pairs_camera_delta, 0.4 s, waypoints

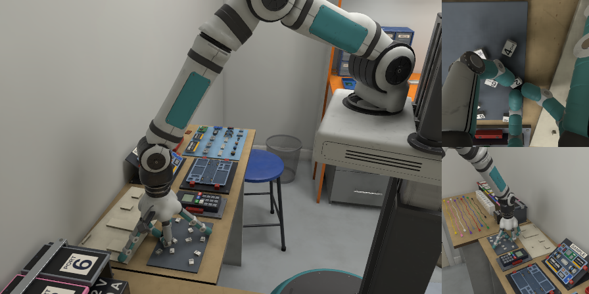R -148 235 891, 0 88 47, -41 -43 80, 15, tips 0 -15 132, 110 -36 132, 9 12 133, -9 13 133, -111 -36 131. Base. Camera 637, 0 -88 -47

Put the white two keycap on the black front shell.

position x=+0 y=+0 z=+0 rotation rx=+0.0 ry=-0.1 rz=+0.1 grip=-15 thumb thumb_x=+0 thumb_y=+4 thumb_z=+0 index index_x=+3 index_y=-1 index_z=-3 middle middle_x=-3 middle_y=-3 middle_z=+0 ring ring_x=+3 ring_y=-3 ring_z=-1 little little_x=-2 little_y=-1 little_z=-2 | base forward=+0 left=+0 turn_left=+0.0
